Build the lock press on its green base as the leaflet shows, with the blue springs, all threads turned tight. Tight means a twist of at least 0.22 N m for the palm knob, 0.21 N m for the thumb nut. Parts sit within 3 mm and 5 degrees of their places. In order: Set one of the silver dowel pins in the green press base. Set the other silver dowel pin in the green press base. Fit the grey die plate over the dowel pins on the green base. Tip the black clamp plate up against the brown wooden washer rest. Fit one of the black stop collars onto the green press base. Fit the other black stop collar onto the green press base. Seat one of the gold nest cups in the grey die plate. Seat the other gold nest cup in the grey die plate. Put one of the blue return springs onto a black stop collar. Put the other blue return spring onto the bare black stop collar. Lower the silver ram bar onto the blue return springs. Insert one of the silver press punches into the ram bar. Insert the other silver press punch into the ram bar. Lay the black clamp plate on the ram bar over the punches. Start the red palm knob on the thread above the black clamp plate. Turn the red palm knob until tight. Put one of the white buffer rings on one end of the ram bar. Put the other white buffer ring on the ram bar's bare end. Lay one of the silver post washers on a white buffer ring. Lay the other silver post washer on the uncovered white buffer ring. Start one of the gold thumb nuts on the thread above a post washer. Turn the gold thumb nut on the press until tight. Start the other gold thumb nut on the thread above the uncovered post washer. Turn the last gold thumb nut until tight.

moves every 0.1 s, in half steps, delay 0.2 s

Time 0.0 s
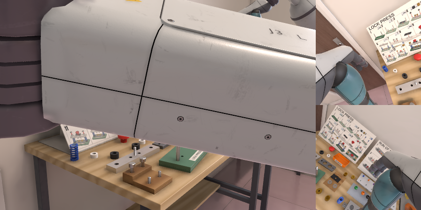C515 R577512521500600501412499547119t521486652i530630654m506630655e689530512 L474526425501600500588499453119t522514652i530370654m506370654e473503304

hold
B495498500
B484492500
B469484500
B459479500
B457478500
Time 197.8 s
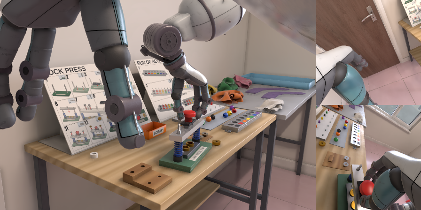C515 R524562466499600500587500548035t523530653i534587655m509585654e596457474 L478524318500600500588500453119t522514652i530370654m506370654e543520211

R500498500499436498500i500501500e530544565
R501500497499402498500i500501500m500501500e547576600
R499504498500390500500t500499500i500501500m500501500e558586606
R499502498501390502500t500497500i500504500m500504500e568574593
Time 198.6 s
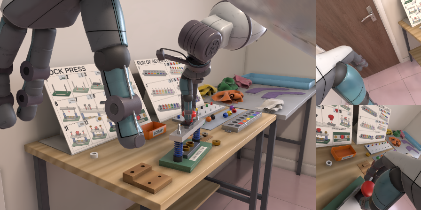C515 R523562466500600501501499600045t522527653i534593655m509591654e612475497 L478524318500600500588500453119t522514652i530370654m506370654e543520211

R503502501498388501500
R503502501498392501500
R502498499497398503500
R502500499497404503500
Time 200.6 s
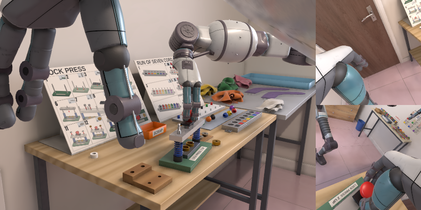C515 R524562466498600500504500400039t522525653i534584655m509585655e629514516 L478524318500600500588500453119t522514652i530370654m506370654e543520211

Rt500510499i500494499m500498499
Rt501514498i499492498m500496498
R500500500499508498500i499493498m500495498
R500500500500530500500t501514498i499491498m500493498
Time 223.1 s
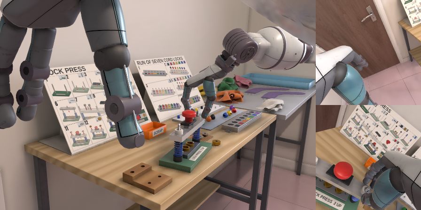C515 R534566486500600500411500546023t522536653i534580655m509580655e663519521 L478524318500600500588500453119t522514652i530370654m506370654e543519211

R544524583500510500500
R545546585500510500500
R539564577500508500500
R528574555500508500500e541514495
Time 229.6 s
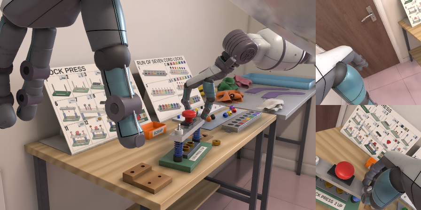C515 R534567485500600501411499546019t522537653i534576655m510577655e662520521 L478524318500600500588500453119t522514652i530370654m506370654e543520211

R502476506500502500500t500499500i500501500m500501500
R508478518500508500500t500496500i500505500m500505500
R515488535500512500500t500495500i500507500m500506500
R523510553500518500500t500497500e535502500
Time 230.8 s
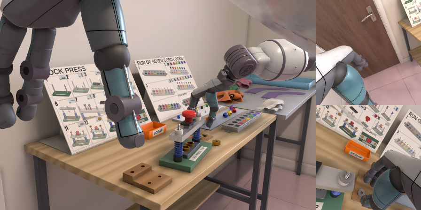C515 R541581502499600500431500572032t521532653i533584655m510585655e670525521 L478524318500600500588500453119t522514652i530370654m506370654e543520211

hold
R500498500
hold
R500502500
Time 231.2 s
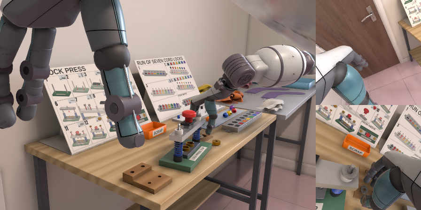C515 R541586502500600500434499575032t521532653i533584655m509584654e668525521 L478523318500600500588500453119t522514652i530370654m506370654e543520211

R494512507
R489522511
R491530510
R495530504t500502500i500498500m500499500
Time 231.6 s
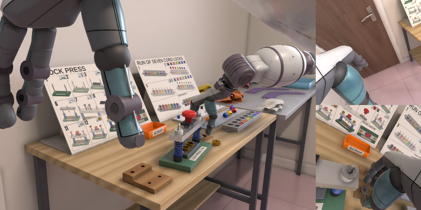C515 R541587503500600500434499575032t521532653i533584655m509584654e668526521 L479524318500600500588500453119t522514652i530370654m506370654e543520211

R498522501501502502500t500506500i500494500m500496500
R500514500t500509500i500491500m500492500
Rt500505500i500494500m500490500
Rt500504500i500494500m500496500
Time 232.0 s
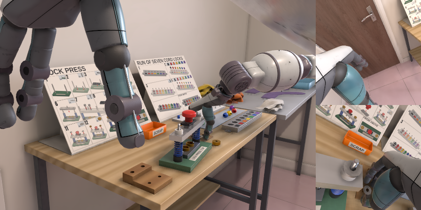C515 R540593504499600500435499576025t521536653i533581655m509581654e667528521 L478524318500600500588500453119t522514652i530370654m506370654e543520211

Rt500502499i500499500m500501500
Rt500506498i500499499m500500499
Rt500507498i500499499
Ri500497499m500497499
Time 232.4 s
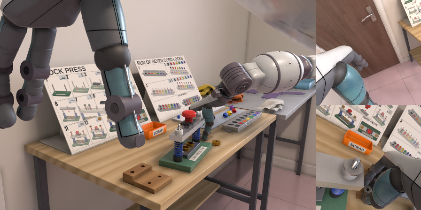C515 R540593504499600501435499576018t521538654i534576655m509577655e667528521 L479524318500600500588500453119t522514652i530370654m506370654e543520211

hold
R498488501
R498474501
R500452500t501505499i499499500
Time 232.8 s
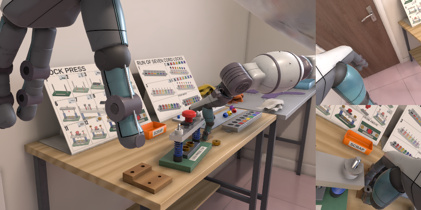C515 R540593504499600501435499576016t521539653i534575654m509576654e667528521 L479524318500600500588500453119t522514652i530370654m506370654e543520211

R502434499t501504499e504476500
R498414496500496500500e504468500
R493400490500492500500
R489400474499490498500
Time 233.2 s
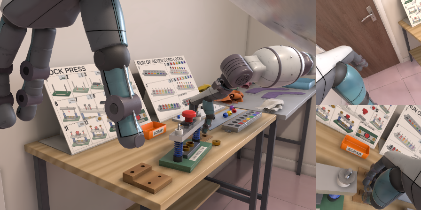C515 R540584504499600501435499576016t521540653i533576655m509577654e668525521 L478524318500600500588500453119t522514652i530370654m506370654e543520211

R480408454499488498500
R472422434500486500500i500497499e454470498
R464436422500484500500e442470497
R462452412500484500500e432472494
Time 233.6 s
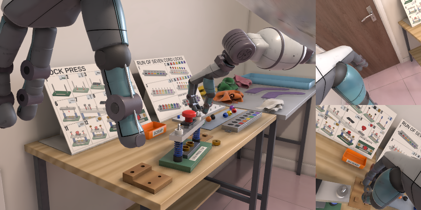C515 R538564499499600500430499571016t521540653i533576655m509577654e665520521 L479523318500600500588500453119t522514652i530370654m506370654e543520211

R460466406499484498500i500498499e427474492
R458476403500484500500e424476489
R456482401500484500500e420478486
R458498401500486500500e417488483
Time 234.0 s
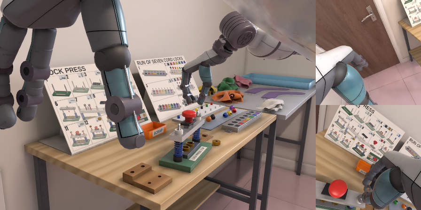C515 R530554482499600500422499563016t521540653i534575654m509576654e652514520 L478524318500600500588500453119t522514652i530370654m506370654e543520211

R458504403498486501500e420492482
R461522410498486501500e427500481
R467530423500486500500
R477538447500490500500
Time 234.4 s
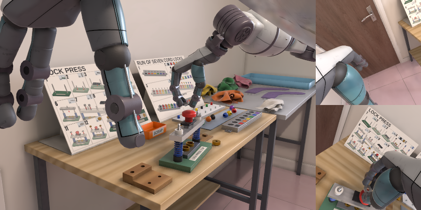C515 R521552461499600500416499554016t521540653i534575654m509576654e635510517 L478524318500600500588500453119t522514652i530370654m506370654e543520211

R489538470498494501500
R497526488
hold
hold
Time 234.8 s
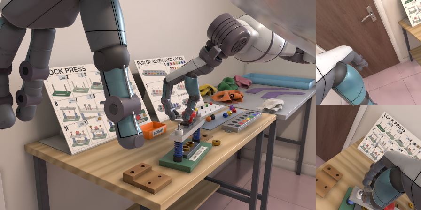C515 R516559449499600500412499548016t521540653i534575654m509576654e625513515 L478524318500600500588500453119t522514652i530370654m506370654e543520211

hold
R500506500500498500500
R501512502
R501514502
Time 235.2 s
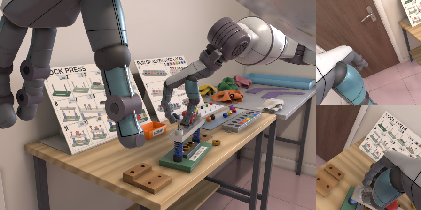C515 R516560449499600500412499548016t521540653i534575654m509576654e625514515 L479524318500600500588500453119t522514652i530370654m506370654e543520211

R500512500
R500508500
R500504500
hold
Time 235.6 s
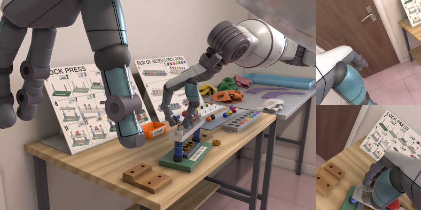C515 R516563449499600500412499547016t521540653i534575654m509576654e625515515 L478524318500600500588500453119t522514652i530370654m506370654e543520211

hold
R500508500
R500516500
R500520500e500502500
R500518500
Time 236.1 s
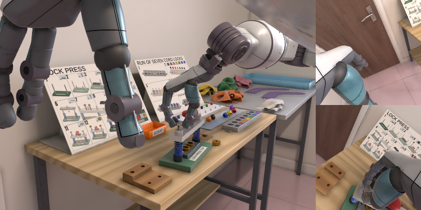C515 R516564449499600500412499547016t521540653i534575654m509576654e625516515 L479524318500600500588500453119t522514652i530370654m506370654e543520211

R500510500t502504499
hold
hold
Rt501503500i499499500
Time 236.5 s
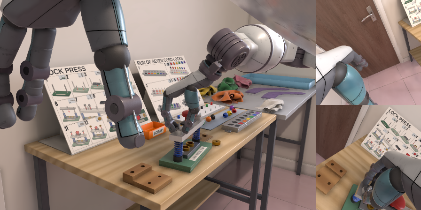C515 R516567449499600500412499547016t522540653i534575654m509576654e625516515 L478524318500600500588500453119t522514652i530370654m506370654e543520211

Rt500501500i500499500m500499500
Rt499500500i500500499m500501500
Rt500499500i500501500
Rm500501500
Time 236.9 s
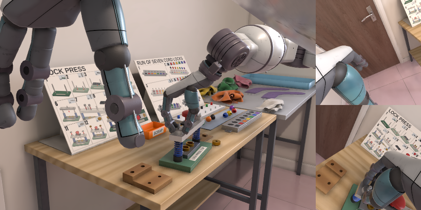C515 R516567449499600500412499547016t523539653i534576655m509576654e625516515 L478524318500600500588500453119t522514652i530370654m506370654e543520211

R500498500t500499499i500501500m500502500
R500482500t500497500i500503500m500504500
R502460504500498500500t500499500i500501500m500501500
R510440513500496500500t500496500i500504500m500503500
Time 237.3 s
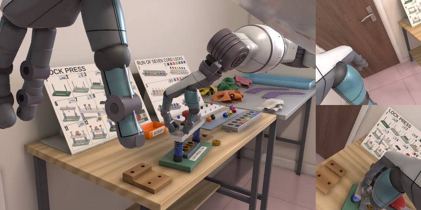C515 R516567449499600500412499547019t522538653i534577654m509579654e625516515 L478524318500600500588500453119t522514652i530370654m506370654e543520211

R523430529500494500500t500493500i500507500m500506500e541472509
R541434550500492500500t499494500e570474516
R556446570500492500500e594488521
R566466583500490500500e609504521
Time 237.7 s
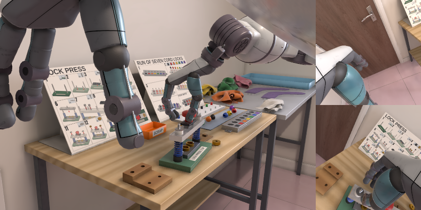C515 R518557452499600500410499544028t522534653i534582654m509582654e629512516 L478524318500600500588500453119t522514652i530370654m506370654e543520211

R568486588499490498500e620516521
R568506588499490498500e622524515
R567522586500492500500e619530508
R566540583500492500500e614534501
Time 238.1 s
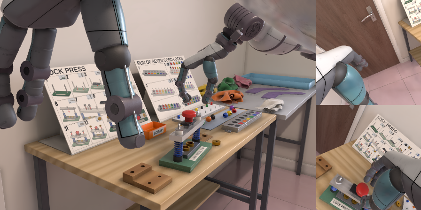C515 R531549467499600500408499538035t521530653i534586654m509586654e651512520 L479524318500600500588500453119t522514652i530370654m506370654e543520211

R562554578500490500500e604530495
R555572568499490498500e599530492
R547582558500490500500e585528490
R534594544500492500500
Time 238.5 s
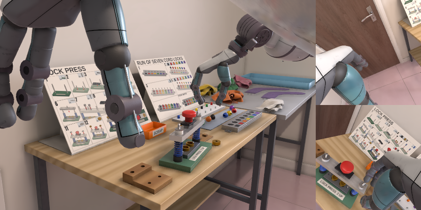C515 R544556484499600501405499532035t521530653i534586654m509586654e675519521 L479523318500600500588500453119t522514652i530370654m506370654e543520211

R525596533500492500500
R515584520500494500500
R509568511500494500500
R503548503
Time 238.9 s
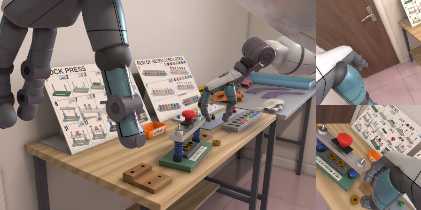C515 R552574494499600500403499526035t521530653i534586654m509586654e689524519 L479523318500600500588500453119t522514652i530370654m506370654e543520211

R503534501
R500518500
hold
hold
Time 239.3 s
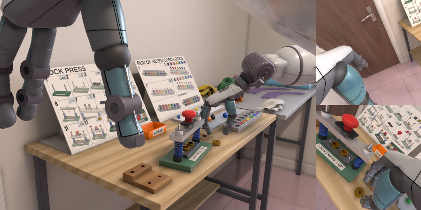C515 R554585496499600500403499523035t521530653i534586654m509586654e691527518 L478523318500600500588500453119t522514652i530370654m506370654e543520211

hold
R499510492
R496524485
R496532485
R497532493t500503500i500499500m500499500
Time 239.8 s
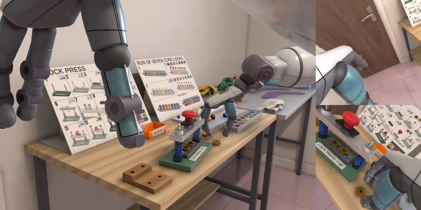C515 R553587495499600500403499523035t521530653i534586654m509586654e691527518 L479523318500600500588500453119t522514652i530370654m506370654e543520211

R499524498t500506500i500495500m500495500
R502516499t500509500i500492500m500492500
R502508499t500505500i500490500m500490500
Rt500504500i500495500m500495500
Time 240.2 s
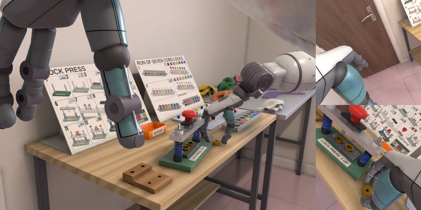C515 R553593493499600501403499523031t521533653i534584654m509584654e689529519 L478524318500600500588500453119t522514652i530370654m506370654e543520211

Rt500503499i499500499m500500499
Rt501511497i499499499m500498498
Rt502517495i498495498m500494497
Rt501516495i499492498m500492497
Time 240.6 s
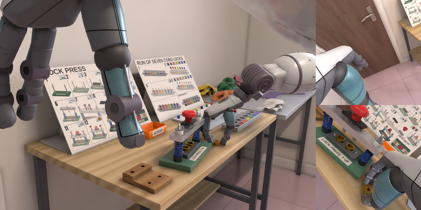C515 R553594493499600501403499523021t521537653i534579654m509579654e689529519 L478524318500600500588500453119t522514652i530370654m506370654e543520211

R500498500i499491498
R500488500m499491497
R498474501
R500452500e504484500
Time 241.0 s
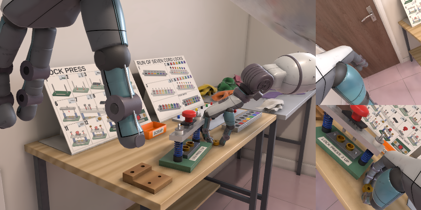C515 R553594493499600501403499523019t522540652i534579654m509579654e689529519 L478524318500600500588500453119t522514652i530370654m506370654e543520211

R500438500500498500500e502480499
R500432500500492500500
R499438498500484500500
R496444500500474500500
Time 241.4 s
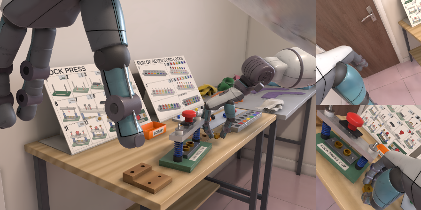C515 R553585493499600501403499523018t522539653i534578654m508578654e690526519 L478524318500600500588500453119t522514652i530370654m506370654e543520211

R496452500499466498500
R493456499499462498500
R489458496500462500500
R487458495500462500500
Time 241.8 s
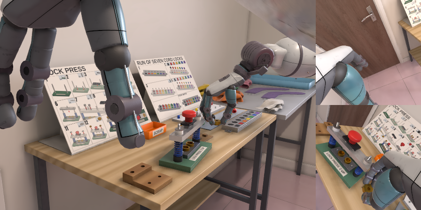C515 R552573493500600501400500503018t522539653i534578654m508578654e689524519 L478524318500600500588500453119t522514652i530370654m506370654e543520211

R484460494498462501500
R480462493498462501500e466486506
R476464491500462500500
R474466489500462500500
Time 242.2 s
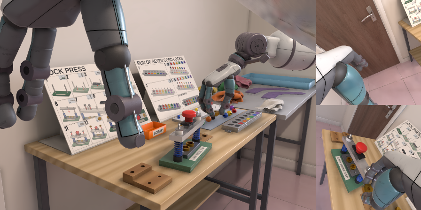C515 R550564492499600500403499475018t522539653i534578654m508578654e684522520 L478524318500600500588500453119t522514652i530370654m506370654e543520211

R470472487499462498500
R466476486499462498500
R463484485500462500500
R461490486500464500500
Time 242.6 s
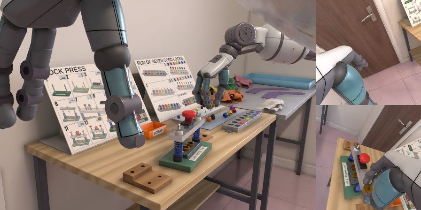C515 R545558490499600500412499453018t522539653i534578654m508578654e676521521 L479523318500600500588500453119t522514652i530370654m506370654e543520211

R461496486500464500500e433492500
R468506487502470499500e441496499
R476516491502478499500e461504499
R489516494e480504500
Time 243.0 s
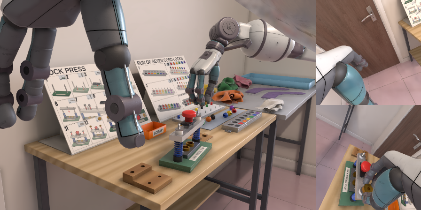C515 R536556486499600500430499429018t522539653i534578654m508578654e660520521 L478523318500600500588500453119t522514652i530370654m506370654e543519211

Re491500499
Rt500515496
hold
hold
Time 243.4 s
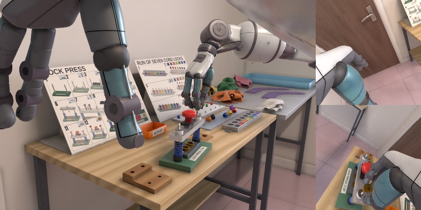C515 R534558485500600501435500424018t522539653i534578654m508578654e657521521 L478523318500600500588500453119t522514652i530370654m506370654e543520211

R501504502500498500500
R501508502
R500510500
R500510500
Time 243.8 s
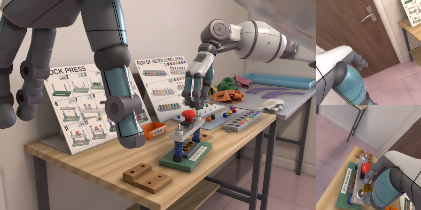C515 R534558485499600501435500424018t521539653i534578654m508578654e657521521 L478524318500600500588500453119t522514652i530370654m506370654e543520211

R500512500
R500510500
R502506499
hold
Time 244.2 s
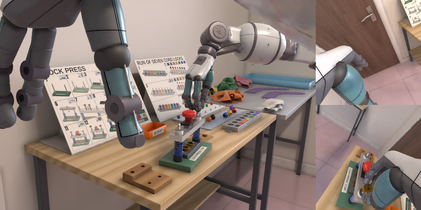C515 R534560486499600501435500424018t521539653i534578654m508578654e657522521 L478524318500600500588500453119t522514652i530370654m506370654e543520211

R500500500
hold
hold
R500508500
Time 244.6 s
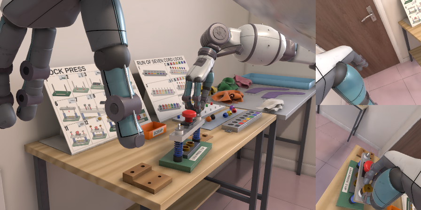C515 R534561485499600501435500424018t521539653i534578654m508578654e657522521 L478524318500600500588500453119t522514652i530370654m506370654e543520211

R500514500
R500512500
hold
hold
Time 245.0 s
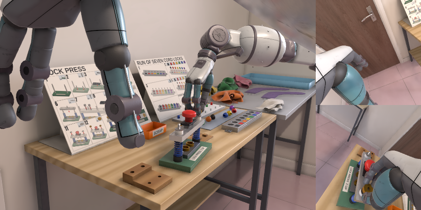C515 R534563485499600501435500424018t521539653i534578654m508578654e658523521 L478524318500600500588500453119t522514652i530370654m506370654e543520211

R500502500500532500500
R500502500500566500500e553488501
R502502499500584500500
R502502499501584502500
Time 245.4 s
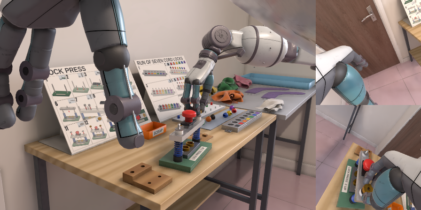C515 R534563485500600501420500440018t521539653i534578654m508578654e662522521 L478524318500600500588500453119t522514652i530370654m506370654e543520211

R499502498501582502500
R499502498501580502500e517486499
R500502500501580502500
R500502500501580502500
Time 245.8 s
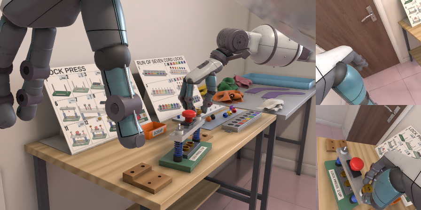C515 R534563485500600500401500486018t521539653i534577654m508578654e668520521 L479523318500600500588500453119t522514652i530370654m506370654e543520211

R497502499500584500500
R497502499502588499500
R498502501502596499500
R498502501502604499500e396482490
